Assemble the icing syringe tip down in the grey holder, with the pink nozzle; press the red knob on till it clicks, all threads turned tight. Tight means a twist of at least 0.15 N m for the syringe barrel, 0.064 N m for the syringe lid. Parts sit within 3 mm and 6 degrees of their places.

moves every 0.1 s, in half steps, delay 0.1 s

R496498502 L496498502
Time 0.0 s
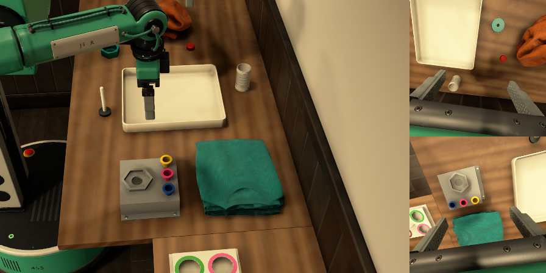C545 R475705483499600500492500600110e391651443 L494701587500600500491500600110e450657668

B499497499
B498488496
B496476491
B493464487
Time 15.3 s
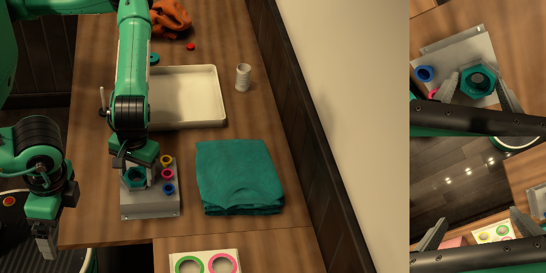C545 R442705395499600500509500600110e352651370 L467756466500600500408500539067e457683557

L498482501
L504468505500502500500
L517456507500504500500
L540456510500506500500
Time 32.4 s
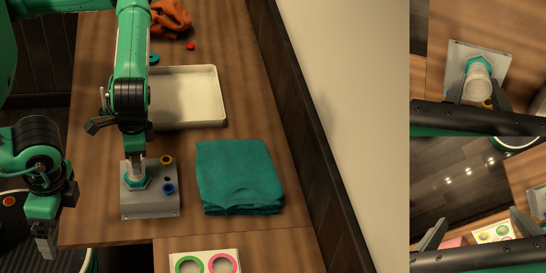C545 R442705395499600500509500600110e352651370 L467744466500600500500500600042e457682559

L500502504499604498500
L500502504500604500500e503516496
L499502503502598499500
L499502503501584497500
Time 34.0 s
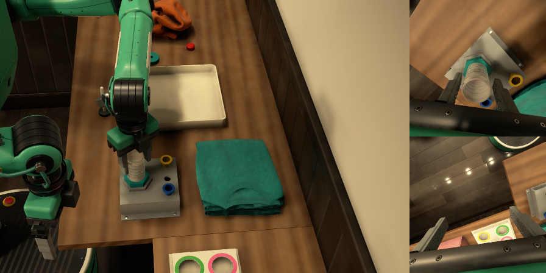C545 R442705395499600500509500600110e352651370 L467744466500600500560500580055e457684559

L496498502500388500500
L496498502500388500500
L499498503498388501500
L499498503498390501500
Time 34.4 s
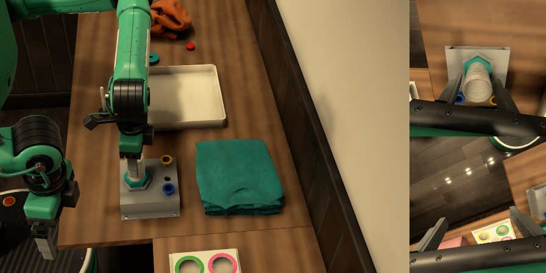C545 R442705395499600500509500600110e352651370 L467744466500600500483500599055e456680558

L497498504500390500500e493480495
L496498502500388500500
L498496501500388500500
L498498501498388501500
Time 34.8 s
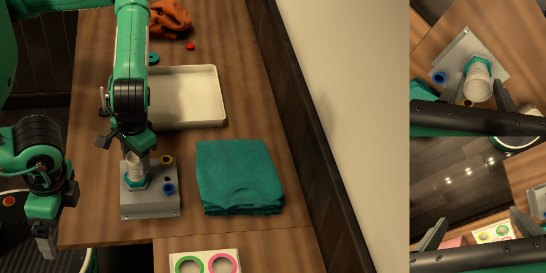C545 R442705395499600500509500600110e352651370 L467744466500600500417500555055e455676558

L499498503500388500500e489474492
L497498504500388500500
L496498502500390500500
L496498502500390500500
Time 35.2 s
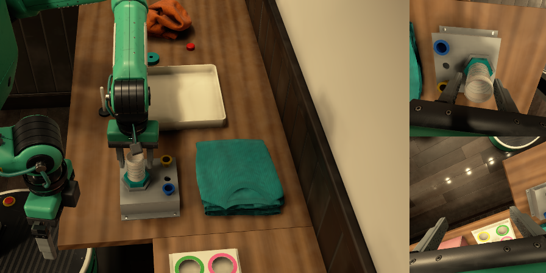C545 R442705395499600500509500600110e352651370 L467744466500600500403500477055e453670556

L499498503500388500500
L499498503500388500500
L496498502500390500500e482470486
L496498502500390500500
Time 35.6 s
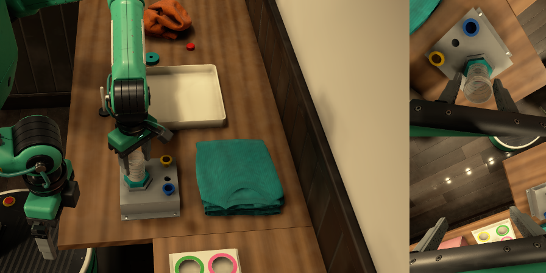C545 R442705395499600500509500600110e352651370 L467744466500600500449500414055e450664554

L499498503500390500500
L499498503500388500500
L498498501500388500500
L496498502500388500500
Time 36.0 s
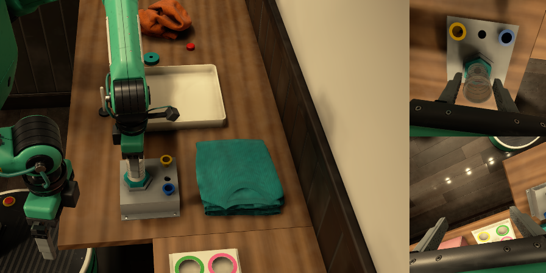C545 R442705395499600500509500600110e352651370 L467744466500600500528500404055e446658552

L496498502500390500500
L497498504500390500500e472468474
L499498503500398500500
L498498501500414500500
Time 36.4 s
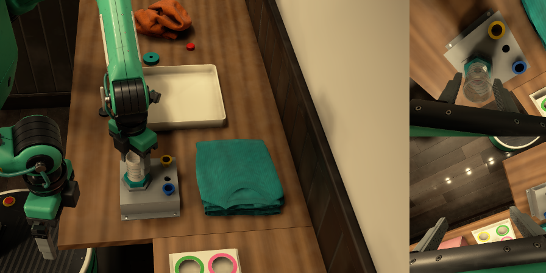C545 R442705395499600500509500600110e352651370 L467744466500600500589500453055e440651547

L496498502500440500500
L497498504500472500500
hold
L499498503
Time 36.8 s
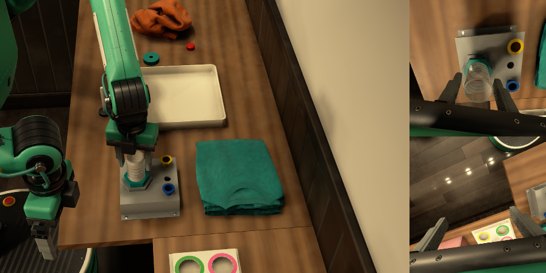C545 R442705395499600500509500600110e352651370 L467744466500600500599500488055e438649545

L499498503500502500482
hold
hold
hold
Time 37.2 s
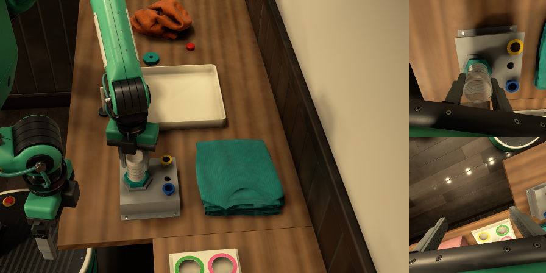C545 R442705395499600500509500600110e352651370 L467744466500600500599500487042e438649545

L497498504500500500493
L497498504500500500504
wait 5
L498498501500528500500
L499498503500560500500
L499498503500586500500
L499498503500602500500
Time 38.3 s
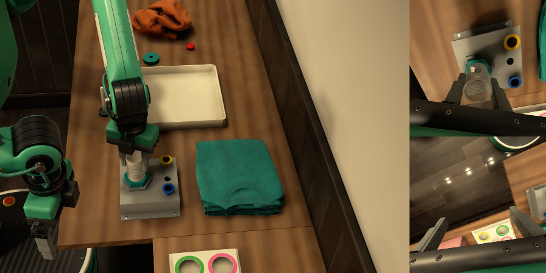C545 R442705395499600500509500600110e352651370 L467744466500600500591500460042e441652548

L499498503500610500500
L499498503497614499500
L499498503497614499500
L499498503499612498500
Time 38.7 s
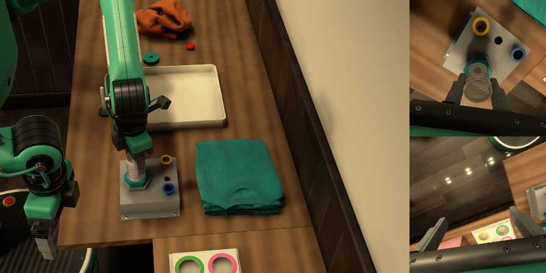C545 R442705395499600500509500600110e352651370 L467745466500600500534500406042e447659552

L499498503499612498500
L499498503500612500500
L499498503500614500500e514530507
L499498503499614498500
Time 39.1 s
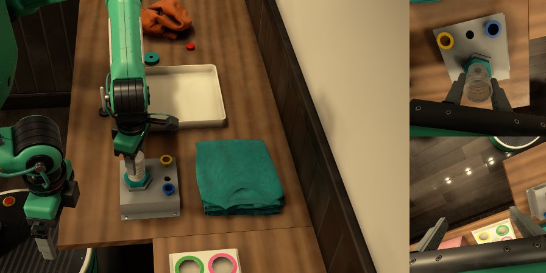C545 R442705395499600500509500600110e352651370 L467745466500600500454500411042e451666555

L499498503499612498500
L499498503499612498500
L499498503500612500500
L499498503500614500500
